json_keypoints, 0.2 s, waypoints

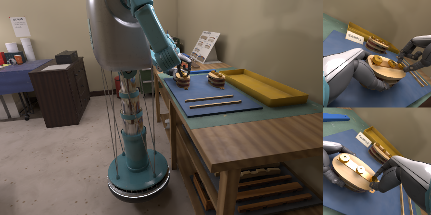R 322 -133 951, 0 1 -100, 95 -30 0, 10, tips 15 30 124, 15 64 125, 7 45 63. L 340 -62 901, -25 -92 -31, -97 24 6, 70, tips 16 -4 125, 22 -91 125, 5 -88 125. Base. Camera -218 -1164 1266, 32 85 -41, 93 -37 -5
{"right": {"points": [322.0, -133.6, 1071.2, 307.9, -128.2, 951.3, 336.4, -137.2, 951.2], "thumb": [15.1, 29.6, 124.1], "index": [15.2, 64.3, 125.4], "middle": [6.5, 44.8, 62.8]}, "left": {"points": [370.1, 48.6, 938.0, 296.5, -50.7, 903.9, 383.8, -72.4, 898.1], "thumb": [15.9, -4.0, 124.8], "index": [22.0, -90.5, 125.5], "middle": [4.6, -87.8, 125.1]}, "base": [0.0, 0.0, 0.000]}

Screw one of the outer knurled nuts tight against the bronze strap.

{"right": {"points": [322.1, -132.7, 1071.3, 309.1, -127.9, 951.3, 335.2, -136.0, 951.3], "thumb": [15.1, 30.5, 124.3], "index": [15.1, 63.5, 125.5], "middle": [6.5, 44.6, 63.0]}, "left": {"points": [370.4, 48.8, 936.9, 303.7, -52.2, 902.6, 376.5, -70.4, 897.0], "thumb": [18.5, -26.0, 123.8], "index": [21.6, -73.5, 125.4], "middle": [2.1, -84.7, 124.9]}, "base": [0.0, 0.1, 0.000]}
